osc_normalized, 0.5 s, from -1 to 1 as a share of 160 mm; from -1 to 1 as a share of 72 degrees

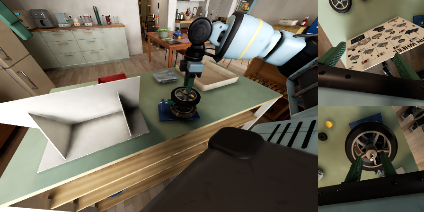R 457 -394 166, 0 1 -100, -82 58 1, 40. L 638 63 390, 18 -22 -96, -77 -64 0, 110. Base. Camera 202 -49 430, 59 -43 -68, -59 -81 0

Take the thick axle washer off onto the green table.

[0.002, 0.001, -0.102, 0.000, 0.000, 0.000, 0.27, 0.000, 0.000, 0.000, 0.000, 0.000, 0.000, -1.00, 0.000, 0.000, 0.000]
